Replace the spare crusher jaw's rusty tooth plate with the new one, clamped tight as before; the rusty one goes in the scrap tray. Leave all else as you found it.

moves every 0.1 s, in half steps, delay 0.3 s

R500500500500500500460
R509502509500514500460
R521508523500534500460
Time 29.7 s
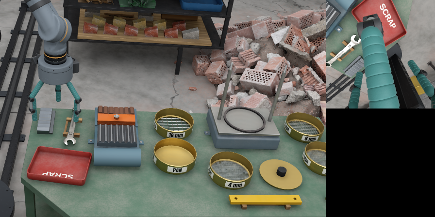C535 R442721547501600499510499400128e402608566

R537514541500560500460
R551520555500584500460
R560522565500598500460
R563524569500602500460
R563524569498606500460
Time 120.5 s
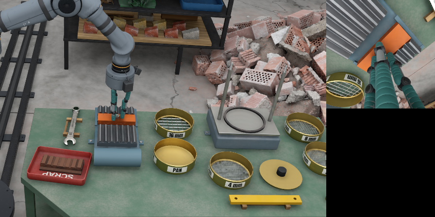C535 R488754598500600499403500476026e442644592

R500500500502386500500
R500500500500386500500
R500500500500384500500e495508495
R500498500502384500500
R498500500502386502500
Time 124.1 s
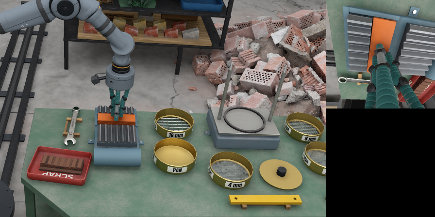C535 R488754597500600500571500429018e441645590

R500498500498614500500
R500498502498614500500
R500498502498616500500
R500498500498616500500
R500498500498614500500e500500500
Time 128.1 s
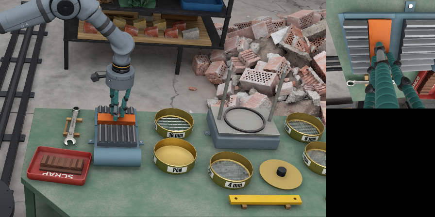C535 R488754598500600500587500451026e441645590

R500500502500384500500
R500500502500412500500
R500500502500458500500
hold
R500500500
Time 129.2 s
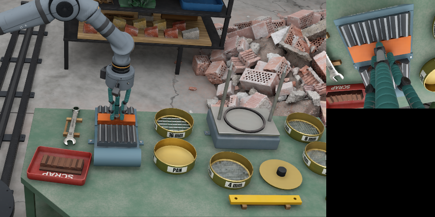C535 R488754597500600500579500562023e441646590

hold
hold
hold
R500498500500524500500
R500498500500568500500
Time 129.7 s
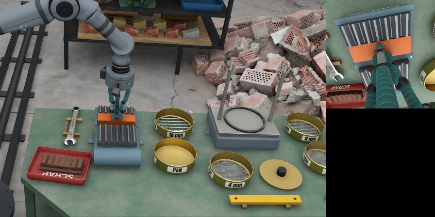C535 R488754597500600500579500561018e441646590

R500500500500598500490
R500500502500606500500
R500500500500608500500
R500500500500608500500e500502498
R500498500498606500500
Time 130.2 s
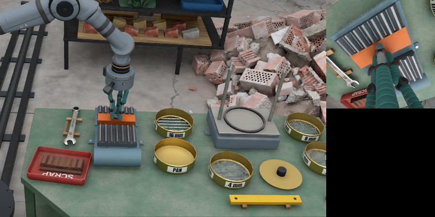C535 R488754597500600500599500512018e441646590

R500498500498606500500
R500498502500608500500
R500498502500608500500
R500498500500608500500
R500498500500608500500
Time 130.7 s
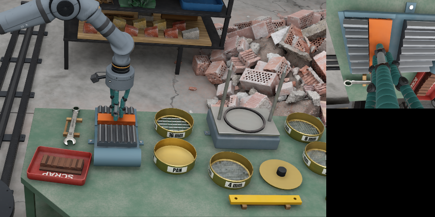C535 R488754597500600499563499422018e441645590

R500498500500606500500e500500498
R500498502498606500500
R500498502498608500500
R500498502498608500500
R500498500500608500500
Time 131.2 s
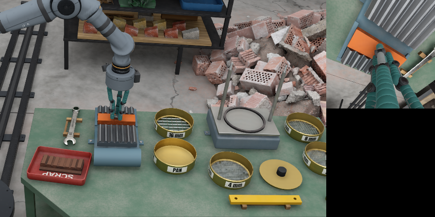C535 R488754597500600500467500406018e442645591

R500498500500606500500
R500498500498606500500e498500500
R500498502498608500500
R500498502500592500500
R500498502500566500500
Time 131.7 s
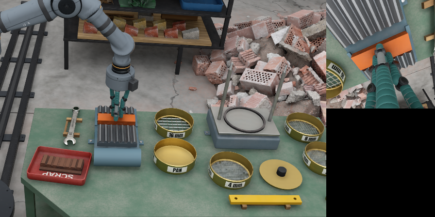C535 R488754597500600500402500479017e442644591

R500498500500548500500
R500498500498542500500
R500500500500498500500
hold
hold
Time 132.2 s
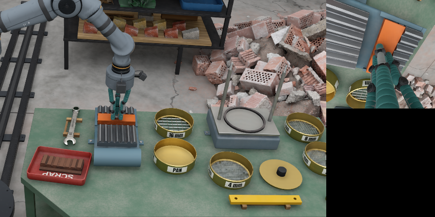C535 R488754597500600500411500545017e443644591

hold
hold
R500500500500500500510
R500500500500500500509
hold
hold
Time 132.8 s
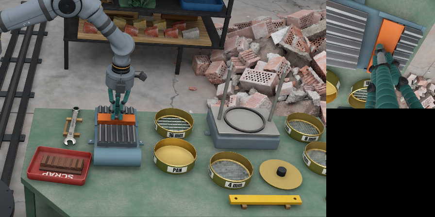C535 R488754597500600500409500541017e443644591

hold
R500482502500498500500
R498458502
R488444500500480500500
R472444496500454500515
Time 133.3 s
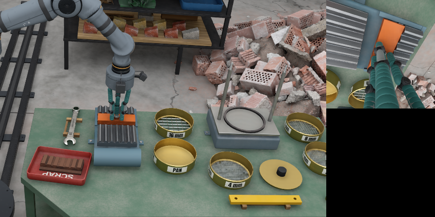C535 R488754597500600500409500541026e442643591

R458460496500426500500
R444478494500404502500
R438492496502394502500
R438498496502390502500
R436500493502390502500
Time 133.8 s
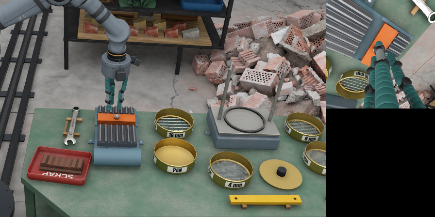C535 R481741597501600500400501500036e433631590

R438500496502392500500
R438500496500390500500e459480488
R436500495500390502500e461484489
R436502495500392502500
R440506496502394502500
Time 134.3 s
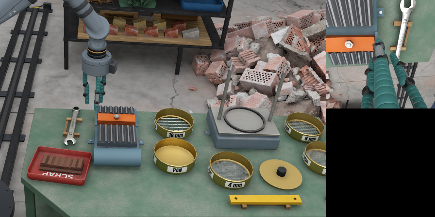C535 R464741596501600500449501414041e423624587

R450524495502410502500
R462542497500434502500
R478550499500462502500
R492548499500484502500
R498532500
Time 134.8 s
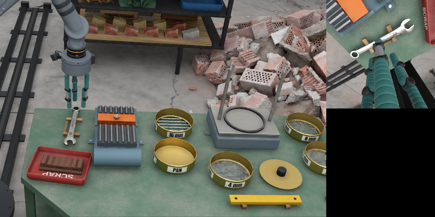C535 R448745595501600500540500408041e417623586

R500512500
hold
hold
R500522502
R500544502
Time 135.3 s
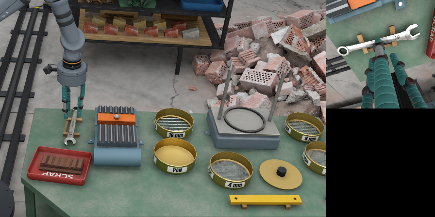C535 R446753595500600500551500414041e421627587

R499554504
R500554502
R498544502
R500532500
R500516500
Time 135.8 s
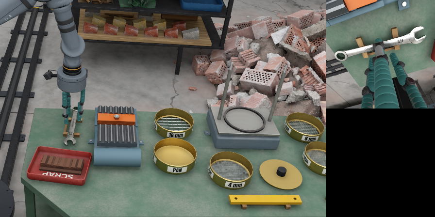C535 R446764596500600500550500414041e427635590

hold
hold
R500500500500500500478
hold
hold
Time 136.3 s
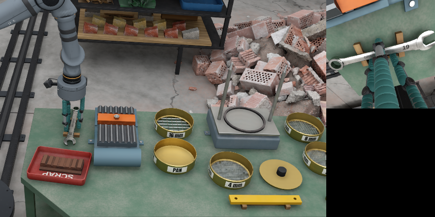C535 R446768596500600500551500414041e429639590

hold
hold
hold
hold
hold
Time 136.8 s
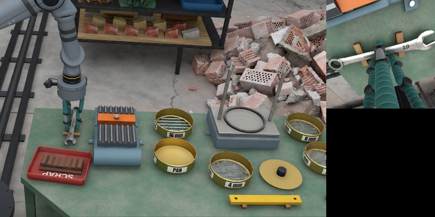C535 R446768596500600500550500414030e429639590

hold
hold
R500478500
R500452500
R502426502
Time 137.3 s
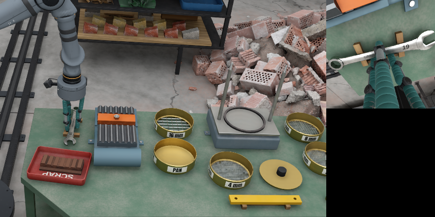C535 R446768596500600500551500414030e429639590

R507408509502496500500
R519408523504492503500
R533418539505486505500
R552444560507478505500
R566468576512472504500
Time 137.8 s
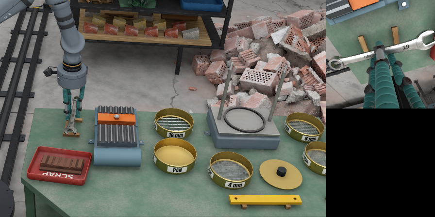C535 R447751597500600501552501415029e420624588

R572488582514470504500
R570500580514472502500
R561516571512476502500
R547528557510480499500
R530534534506488499500
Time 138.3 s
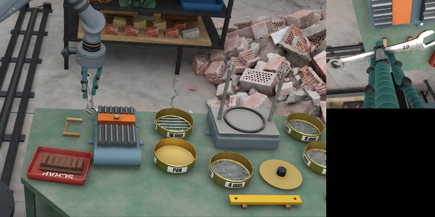C535 R463740615494599509570511430029e428628595

R513532512
R502520500
R500506498500500498500
hold
hold
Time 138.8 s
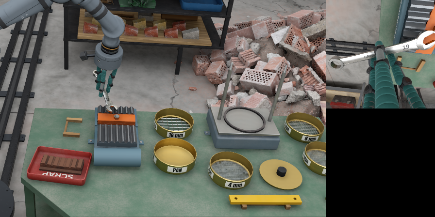C535 R472748625491599514578516440029e435637601

R500500498
R501502496
R503506494
R507506493
R507506493
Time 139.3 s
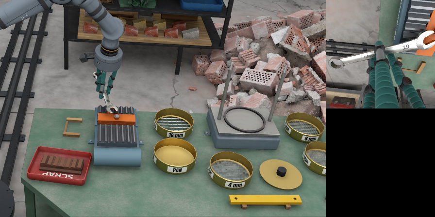C535 R472748625492599514578515440029e436638600

R505506495
R505504493
R507502493
R507502491
R507502491
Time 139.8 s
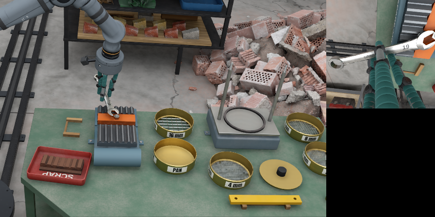C535 R474750623492599514578515440029e437639599

R507502491
R507502491
R507500491e497508490
R505500493
R503500496500500498500
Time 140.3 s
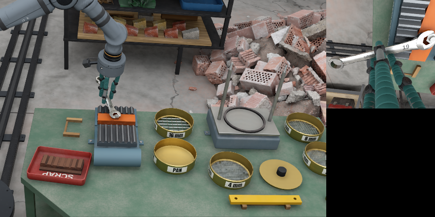C535 R476751620492599514578515440029e438641598

hold
hold
hold
R508498503500508500500
R513498508500518500500
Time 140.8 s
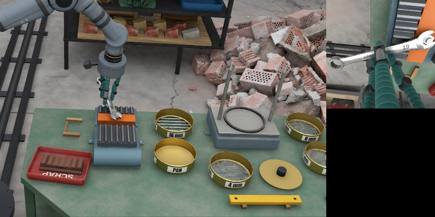C535 R476751620493599514578515439029e438642597

R519500509500524500500
R525498509500530500500
R529500510500534500500
R531500508500536500500
R531500506500536498500
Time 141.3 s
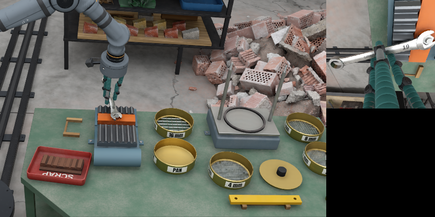C535 R480751621494599515567515427029e439643598

R530500504500534498500
R528500504500530498500
R524500501500526498500
R518500502500518498500
hold
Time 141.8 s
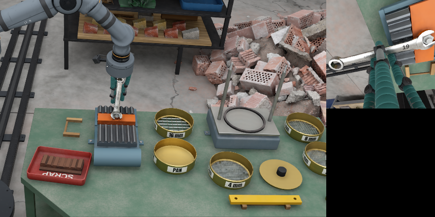C535 R487751622499599516545515412029e441645599

hold
hold
R502498500500502498500
R498498502500498498500
R495498509500496498500
R492496517500494500500
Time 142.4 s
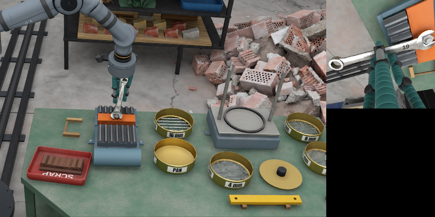C535 R488751622500599516540515410029e442645599

R493490525
R494484529
R495470520
R492458503
R474460482498498500500
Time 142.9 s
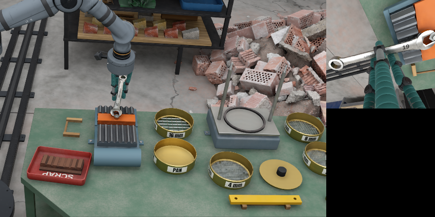C535 R487749628499599516543515411029e441643602

R455468462494496499500
R433480442492496499500
R418490432490496501500
R413496428490494501500
R413498428490494503500
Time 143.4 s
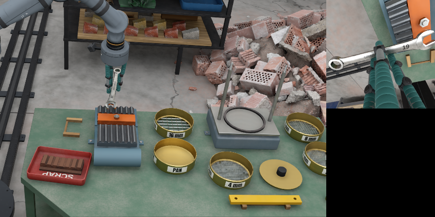C535 R477740621501599512545511411029e432632598

R411506427488494502500
R417516430488494502500
R431534442492496501500
R449554457494498501500
R471574476e528542504
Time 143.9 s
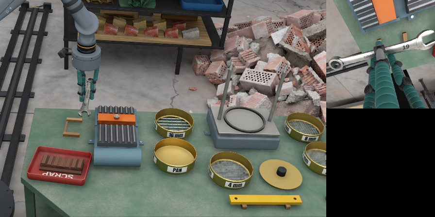C535 R453742602501600502550502413029e419622589

R489584492e541558512
R498576500e535558511
R500558500
R500540500
R500528500500500500510
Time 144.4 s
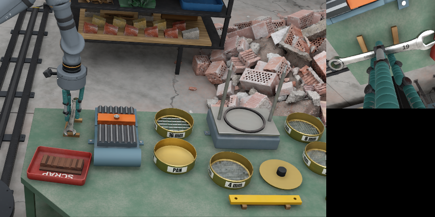C535 R446762596500600500551500414029e425633589

R502514500
hold
hold
R498500500
hold
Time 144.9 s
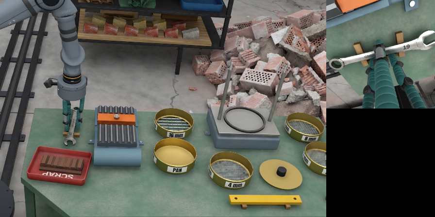C535 R446768596500600500551500414040e429639590

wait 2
R500482500
R500462500500500500540
R500446500
R500436500
R500430500
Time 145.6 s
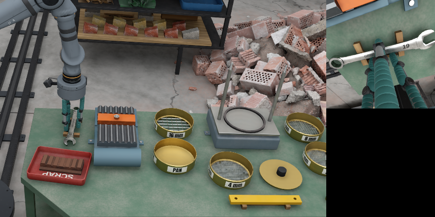C535 R446766596500600500551500414040e427635590

R500432500
R500446500
R500464500
R502482500
hold
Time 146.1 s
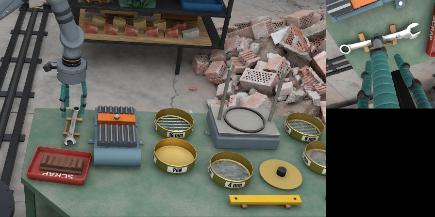C535 R446748596500600500551500414073e418622587

hold
hold
hold
hold
hold
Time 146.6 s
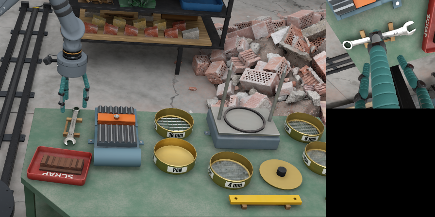C535 R446744596500600500551500414080e416621586

hold
hold
hold
hold
hold
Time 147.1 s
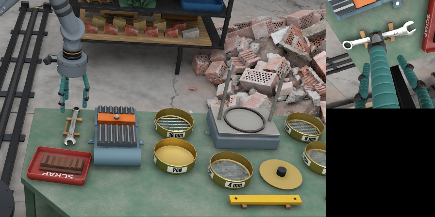C535 R446745596500600500551500414080e417621586

hold
hold
hold
hold
hold
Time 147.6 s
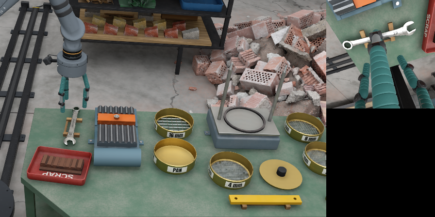C535 R446745596500600500551500414080e417621586

done
